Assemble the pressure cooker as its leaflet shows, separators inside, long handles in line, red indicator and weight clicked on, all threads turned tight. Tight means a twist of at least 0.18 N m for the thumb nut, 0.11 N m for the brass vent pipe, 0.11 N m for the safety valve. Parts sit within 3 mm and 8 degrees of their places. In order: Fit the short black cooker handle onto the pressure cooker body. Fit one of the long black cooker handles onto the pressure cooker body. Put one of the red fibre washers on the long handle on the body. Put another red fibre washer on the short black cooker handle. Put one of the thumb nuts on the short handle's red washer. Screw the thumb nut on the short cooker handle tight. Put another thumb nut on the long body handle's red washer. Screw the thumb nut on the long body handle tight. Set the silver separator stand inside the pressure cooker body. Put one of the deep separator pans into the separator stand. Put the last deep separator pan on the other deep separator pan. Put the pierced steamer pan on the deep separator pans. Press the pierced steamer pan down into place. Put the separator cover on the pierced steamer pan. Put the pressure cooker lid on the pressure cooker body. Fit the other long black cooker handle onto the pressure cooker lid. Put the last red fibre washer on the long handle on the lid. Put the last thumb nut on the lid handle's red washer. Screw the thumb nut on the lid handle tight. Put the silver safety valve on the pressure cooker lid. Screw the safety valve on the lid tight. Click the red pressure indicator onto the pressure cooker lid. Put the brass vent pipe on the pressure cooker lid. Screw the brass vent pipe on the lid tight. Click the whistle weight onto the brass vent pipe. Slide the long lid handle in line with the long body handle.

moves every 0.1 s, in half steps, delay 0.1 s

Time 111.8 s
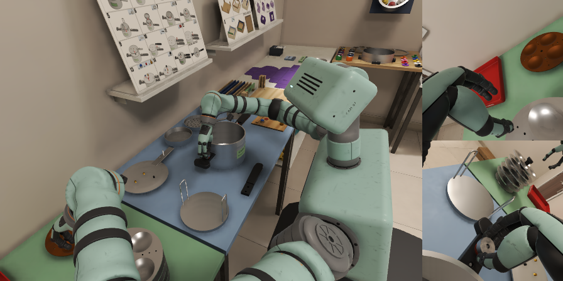C535 R486648439500600500455500411020t512521605i521554606m505554605e562624477 L419622329500600500600500491044t512489605i517433605m503432605e481579262

Rt499500500i500499500m500501500
Rt500499500i500501500
Rt500499500i500502500m500502500
Rt500498500i500502500m500502500
R502496499t500497500i500503500m500503500
hold
Rt500499500i499503500m500502500
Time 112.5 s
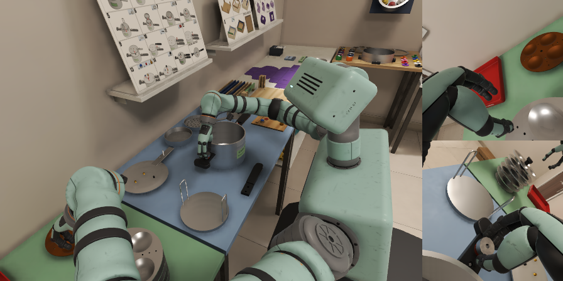C535 R486648439500600500455500411027t512518605i521558606m505558605e562623477 L419622330500600500600500491044t512489605i517433605m503432605e481579262

hold
Rt501501500i499501499m500501500
R504494501500474500500t501497500i500504499m500505500
R504488501500432500500t501496500i500505500m500506500
R502482499499402502500
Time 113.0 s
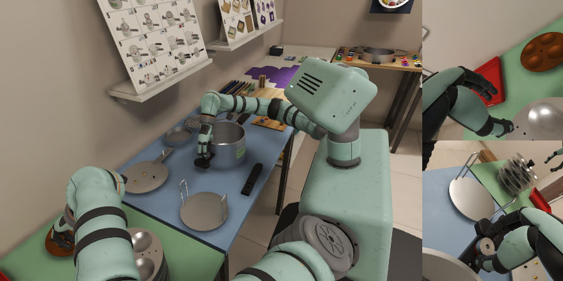C535 R486647439500600500470500405030t513518605i520561605m505561605e558620476 L420622330500600500600500491044t512489605i517433605m503432605e482579262

R501478498499394502500i500502500
R502482499500392500500
R502488499500392500500
R502492499502394501500
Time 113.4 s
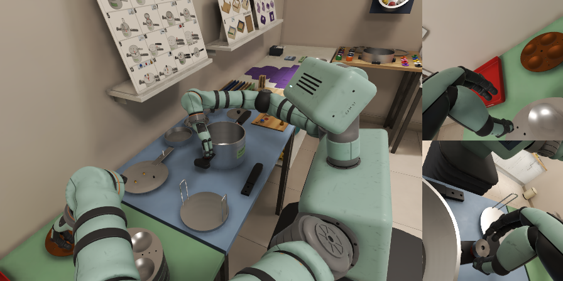C535 R486645439500600499548499412037t513515605i520564605m505564605e542604466 L419622330500600500600500491044t512489605i517433605m503432605e482579262

R502496499501394502500
R504496501501392502500
R504496501502392501500
R504496501504392501500
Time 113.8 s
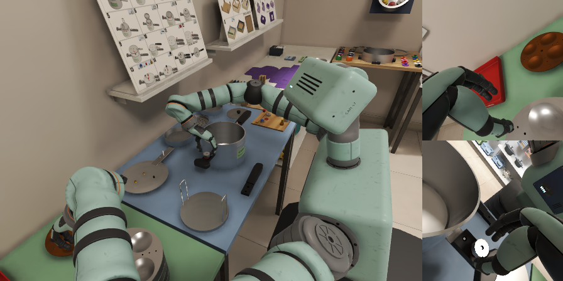C535 R486644439499600499597500475037t513515605i520564605m505564605e533589452 L419622329500600500600500491044t512489605i517433605m503432605e482579262

R504496501504392501500
R504498501502392501500
R504498501500392500500e509470496
R504496501502394501500
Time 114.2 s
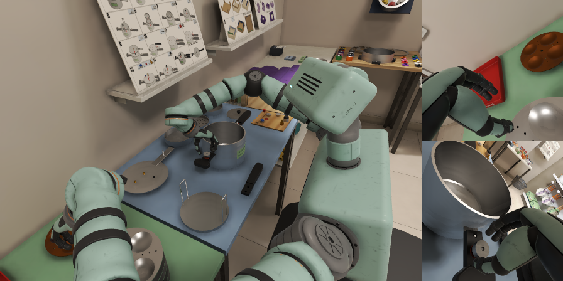C535 R486644439500600499584500555037t513515605i520564605m505564605e534579448 L419622329500600500600500491044t512489605i517433605m503432605e482578262

R504496501501394502500
R502498501499394502500
R502498501500394500500
R502500501500394500500e549496549
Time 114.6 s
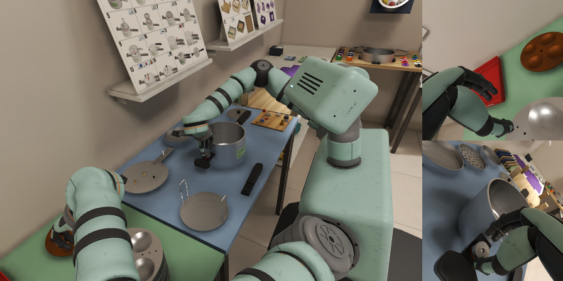C535 R486644439500600500516500599037t513515605i520564605m505564605e542573454 L419622329500600500600500491044t512489605i517433605m503432605e482578262

R504508501498396501500
R504514501498396501500
R502516501499394502500
R502510501499418502500t500506500i500495500m500495500
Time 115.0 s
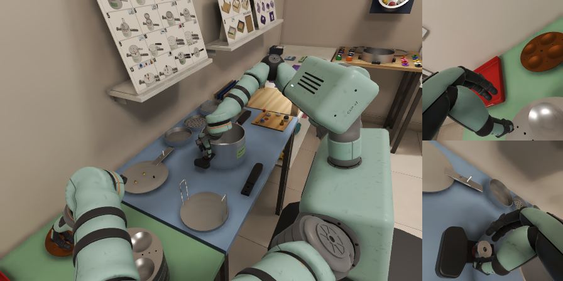C535 R486647439500600500438500579037t513515605i520564605m505564605e556576467 L419622329500600500600500491044t512489605i517433605m503432605e482578262

R503502503498464501500
Rt500506500i500495500m500495500
Rt500505500i500495500m500495500
Rt500500499i500495500m500495500
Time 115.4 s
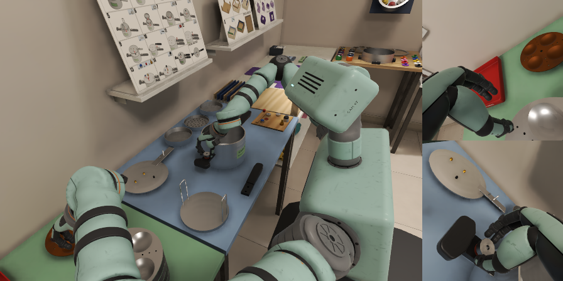C535 R486648439500600500420500559027t513519605i520558605m505559605e559577470 L419622329500600500600500491044t512489605i517433605m503432605e482578262

R502498501500500500500i500495500m500495500
Rt500499500i500495500m500495500
Ri500495500m500495500
Ri500495500m500495500
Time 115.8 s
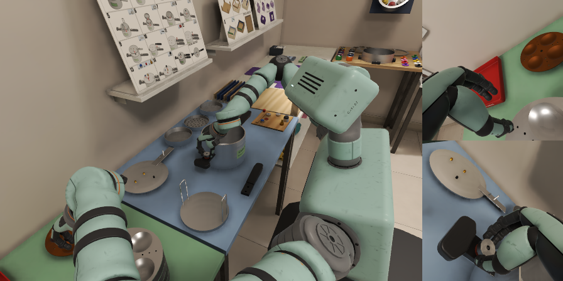C535 R486648439500600500420500559023t513518604i520553605m505554605e559577470 L419622330500600500600500491044t512489605i517433605m503432605e481578262

Rt500502500i499499500m500499500
Rt500508498i499498499m500498498
Rt501513497i499496498m500496497
Rt501514497i499494498m500494497
Rt500508498i499496498m500496498
R502496501500524500500i499496499
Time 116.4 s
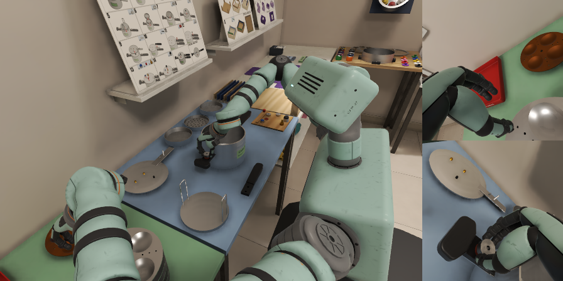C535 R486648439500600500420500559019t513520604i520552605m506553605e559577470 L419622329500600500600500491044t512489605i517433605m503432605e482578262

R501498502500568500500
R502498501500598500500
R502498499500608500500
R504498501502608499500t502510498m499495498
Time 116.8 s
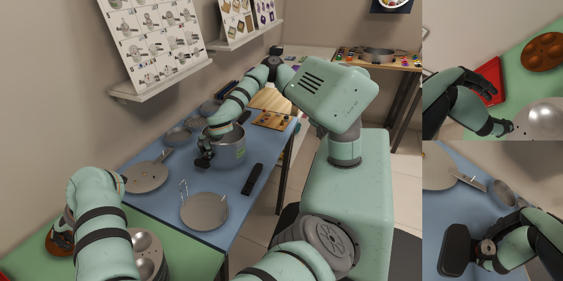C535 R486648439500600499472501596019t512520604i520551605m506554605e547576460 L419622329500600500600500491044t512489605i517433605m503432605e481578262

R504498501502608499500t503511498i499495498m499493498
R504496499500608500500
R504496499500606500500
R502498499501606498500
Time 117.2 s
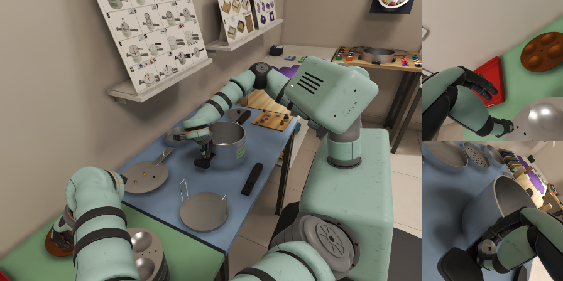C535 R486648439500600500552501585018t513521604i520551605m505554605e536579450 L419622330500600500600500491044t512489605i517433605m503432605e482578262

R502498499500608500500e467542483
R502498499500608500500
R502498499500606500500
R502498499500606500500
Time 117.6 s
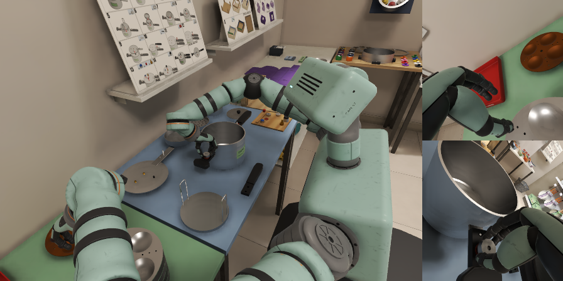C535 R486648439500600500600500510018t513522604i520552605m505554605e532587449 L419622330500600500600500491044t512489605i517433605m503432605e482579262

R504498499500606500500
R504498499500606500500e522566550
R504498501498606499500t500510497
R506498502498606499500t499509498
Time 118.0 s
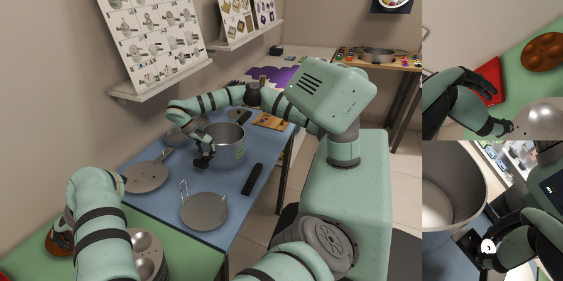C535 R486648439500600500581500442018t513521604i520552605m505553605e537600460 L419622329500600500600500491044t512489605i517433605m503432605e482579262

R506498502500608500500t500510497
R504498501500608500500
R504498501500608500500
R506498502498608499500e569574536
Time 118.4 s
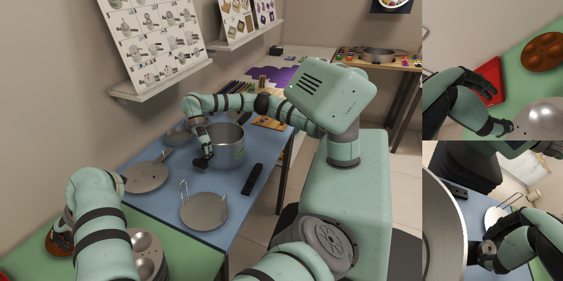C535 R486648438500600501512501401018t511521604i520551605m505554605e551616472 L419622329500600500600500491044t512489605i517433605m503432605e482579262

R506496502498608499500
R504496501499582502500
R502496501499538502500
R502496501499510502500
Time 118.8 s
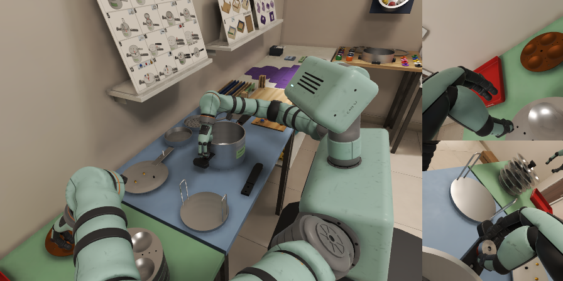C535 R486648439501600499456500410018t511521604i520551605m505554606e561626477 L420622329500600500600500491044t512489605i517433605m503432605e482578262

hold
Rt503510498m500492497
Rt503508499i500497499
Rt501504500i500498500m500496499
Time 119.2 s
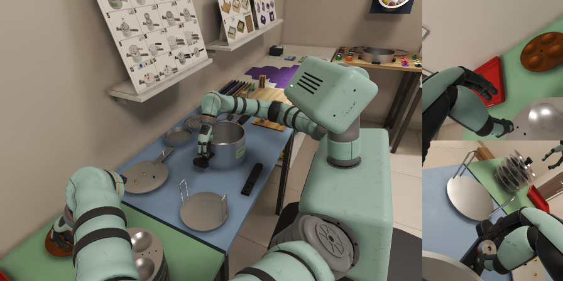C535 R486648439500600499455499411018t512521604i520551605m505554606e562626477 L419622330500600500600500491044t512489605i517433605m503432605e482578262

Rt499500500i500499500m499500500
Rt499499500i500501500m500501500
Rt500499500i499502500m500502500
Rt500498500i500502500m500502500
Ri500502500m500502500
hold
Rt501500500i500504500m500503500
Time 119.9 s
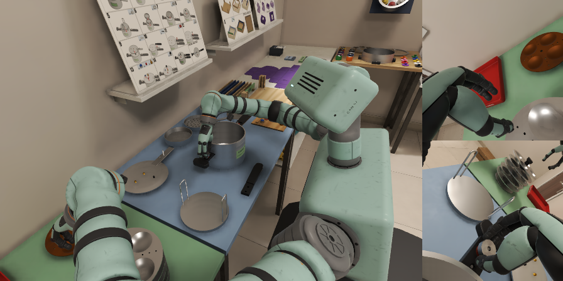C535 R486648439500600500455500411025t511518604i520554605m505557606e562626477 L419622330500600500600500491044t512489605i517433605m503432605e482578262

Rt501501500i500504500m500502499
Ri500504500
R502494499500474500500t501497500i500506500m500505499
R502486501500432500500t501495500i500506500
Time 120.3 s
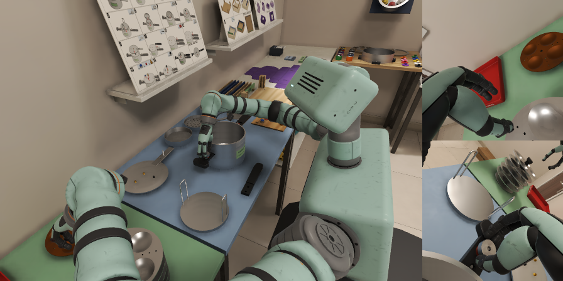C535 R486648439500600500463500407028t512519604i520559605m505560605e560624476 L420622330500600500600500491044t512489605i517433605m503432605e482578262

R499482502500404500500
R498480501499394502500
R499482502499392502500t500499500
R501488502502392501500
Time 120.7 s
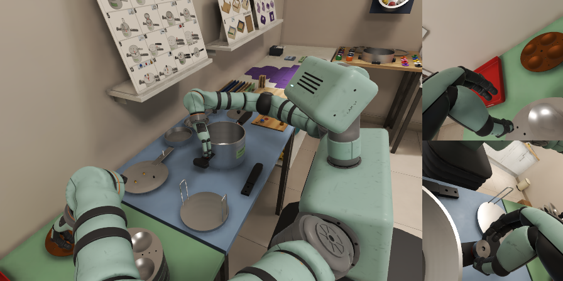C535 R486645440500600499539499408036t513514604i520564605m505564605e545609469 L419622330500600500600500491044t512489605i517433605m503432605e482578262

R502492501502394501500
R501494498502394501500
R502496501501392502500
R504496501501392502500
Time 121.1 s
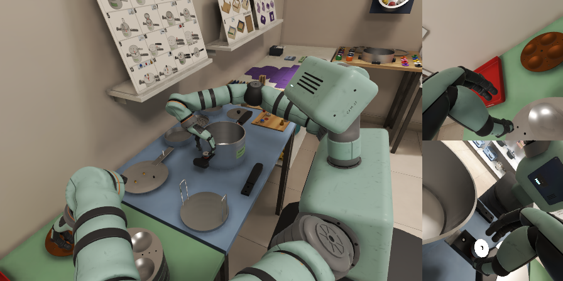C535 R485644440499600498597500475037t513514604i520564605m505564605e534592454 L419622329500600500600500491044t512489605i517433605m503432605e482578262

R504496501504392501500
R504498501504392501500
R504498501502392501500
R504498501502392501500e513470499
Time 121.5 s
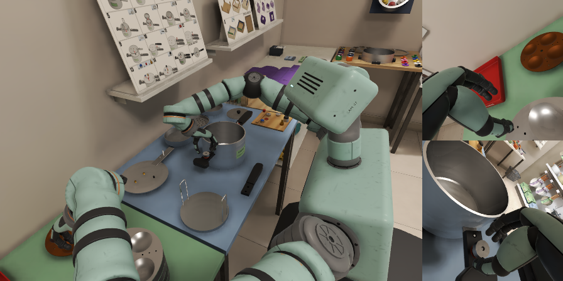C535 R485644440500600499589501546037t513514604i520564605m505564605e532581447 L419622329500600500600500491044t512489605i517433605m503432605e482578262

R504498501502394501500
R504496501500394500500
R502496501500394500500
R502496501499394502500
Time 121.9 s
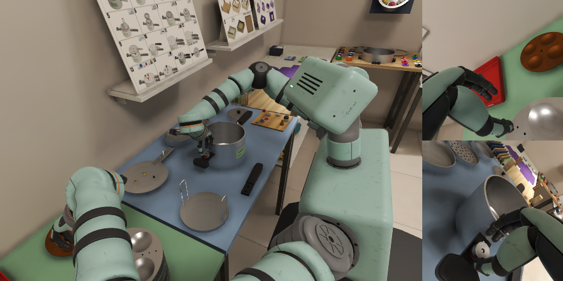C535 R485644440500600500526500597037t513514604i520564605m505564605e539575452 L419622329500600500600500491044t512489605i517433605m503432605e482578262

R504502501499394502500e550498551
R504508501499396502500
R502512501498396501500
R502514501498394499500
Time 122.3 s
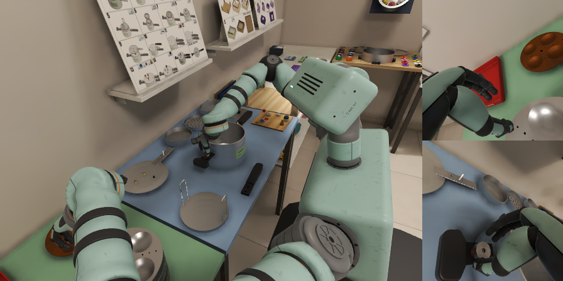C535 R485646440500600500447500585037t513514604i520564605m505564605e552575464 L419622329500600500600500491044t512489605i517433605m503432605e481578262

R504510501498418499500t500505500i500495500m500496500
R503504503498462501500
R501500502t500505500i500495500m500496500
Rt500504500i500495500m501496500
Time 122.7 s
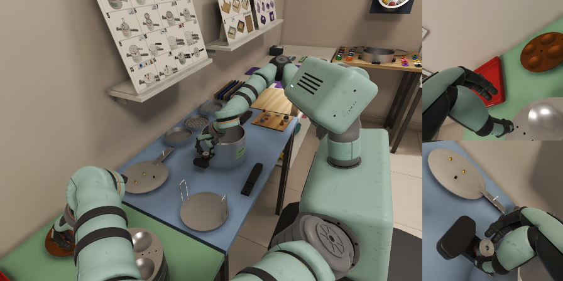C535 R485648440500600500419500559028t513518604i520559605m505560605e559578470 L420622330500600500600500491044t512489605i517433605m503432605e481578262

Rt500504500i500495500m501496500
Rt500499500i500495500m500496500
Ri500495500m500496500
Ri500495500m500496500
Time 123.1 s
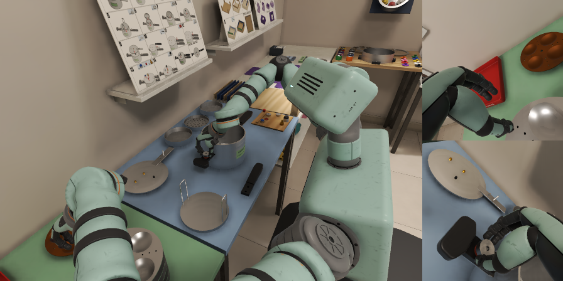C535 R485648440500600500420500559024t512518605i520554605m505556605e559578470 L419622329500600500600500491044t512489605i517433605m503432605e481578262

Ri500495500m500496500
Ri499500500m500496500
Rt500502500i499498499m499500500
Rt501507499i499496499m500499499
Rt501511498i499493498m500497498
Ri499494498
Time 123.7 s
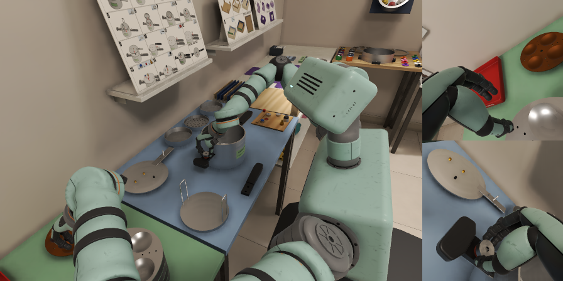C535 R485648440500600500420500559021t513519604i520552606m505553605e559578470 L419622329500600500600500491044t512489605i517433605m503432605e481578262

R504498501500524500500i499494498m500496498
R504498501500568500500m500496499
R502498501500598500500
R502498499502608499500t501510498i499493498
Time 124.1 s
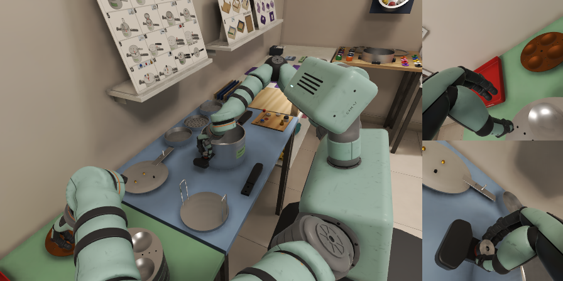C535 R485648440500600499462501593020t512520604i520551605m506553605e551576464 L419622329500600500600500491044t512489605i517433605m503432605e481578262

R502498499502608499500t501511498m499495498
R502498499500608500500t502512498i499493498m499494498
R502498499500608500500
R502498499501608498500t504512498
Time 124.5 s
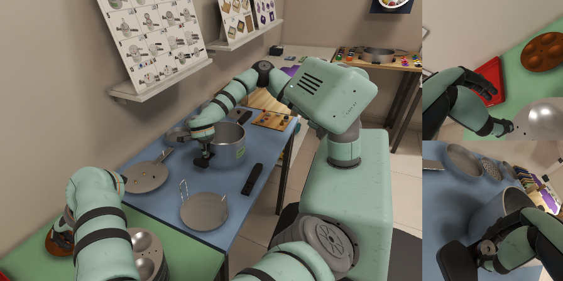C535 R485648440500600499543501590019t511521604i521551605m505554605e538578452 L419622330500600500600500491044t512489605i517433605m503432605e481578262

R502498499501606498500m500493497e460536470
R502498499502606501500
R502498499500608500500
R502498501500608500500
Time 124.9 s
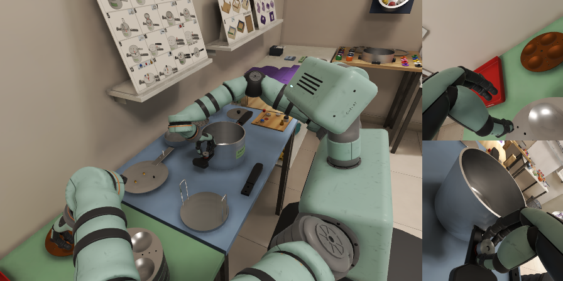C535 R485648440500600500592500540019t512521605i521551606m505553605e532585448 L419622329500600500600500491044t512489605i517433605m503432605e482578262

R502498501500606500500
R502498499500606500500e507558533
R504498499498608499500
R506498502498608499500
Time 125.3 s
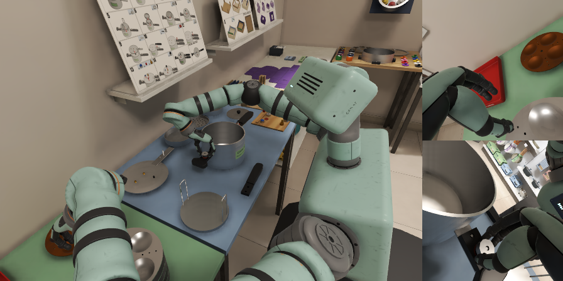C535 R485648439500600500591500459019t513521605i521551606m505553605e534596456 L419622329500600500600500491044t512489605i517433605m503432605e482578262

R506498502500606500500
R506498502500606500500
R506498502498608499500
R506498502498608499500e566582545
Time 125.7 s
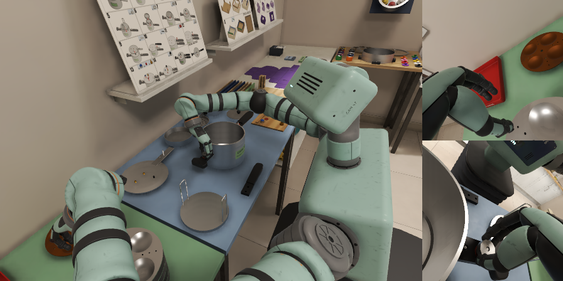C535 R485648439500600500532500405019t511520605i521551606m505553605e546612469 L419622329500600500600500491044t512489605i517433605m503432605e482578262

R504498501500608500500
R503498503500608500500
R504496501498582501500
R504496501497538503500
